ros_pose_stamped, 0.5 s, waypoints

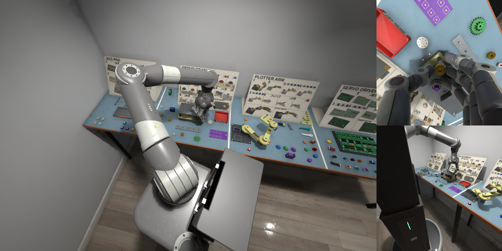R 153 -508 117, 1 3 -100, 48 87 3, 22, tips 0 -21 176, 30 18 178, 0 24 178, -30 18 178. Base. Head -64 56. Camera -29 92 875, 25 -50 -83, -90 -44 0
pose: {position: {x: 0.1527, y: -0.5078, z: 0.1169}, orientation: {x: 0.250, y: 0.968, z: 0.017, w: 0.003}}
gripper: {position: 0.0216}
thumb: {thumb_x: 0.0000, thumb_y: -0.0211, thumb_z: 0.1759}
index: {index_x: 0.0303, index_y: 0.0178, index_z: 0.1776}
middle: {middle_x: 0.0000, middle_y: 0.0238, middle_z: 0.1782}
ring: {ring_x: -0.0303, ring_y: 0.0175, ring_z: 0.1777}
base: {forward: 0.0000, left: 0.0000, turn_left: 0.000}
head: {pan: -1.117, tilt: 0.976}

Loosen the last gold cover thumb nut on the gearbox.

pose: {position: {x: 0.1542, y: -0.5076, z: 0.1166}, orientation: {x: -0.062, y: 0.998, z: 0.017, w: -0.002}}
gripper: {position: 0.0043}
thumb: {thumb_x: 0.0000, thumb_y: -0.0131, thumb_z: 0.1729}
index: {index_x: 0.0303, index_y: 0.0147, index_z: 0.1767}
middle: {middle_x: 0.0000, middle_y: 0.0156, middle_z: 0.1761}
ring: {ring_x: -0.0303, ring_y: 0.0142, ring_z: 0.1760}
base: {forward: 0.0001, left: -0.0001, turn_left: 0.000}
